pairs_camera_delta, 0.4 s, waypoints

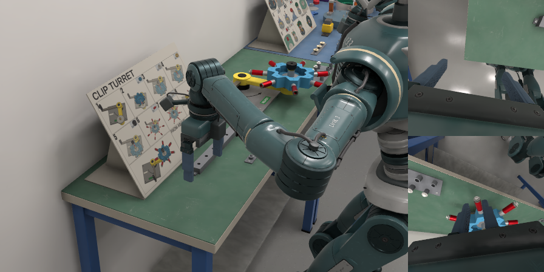R 468 -276 1788, -32 85 41, 20 49 -85, 25. L -1 59 1138, -1 86 50, 53 -42 74, 110. Base. Camera 798, 1 -87 -50

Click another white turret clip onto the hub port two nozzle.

R: position x=+0 y=-4 z=-2 rotation rx=-0.1 ry=+0.0 rz=-0.1 | L: position x=+0 y=+0 z=+0 | base forward=+0 left=+0 turn_left=+0.0
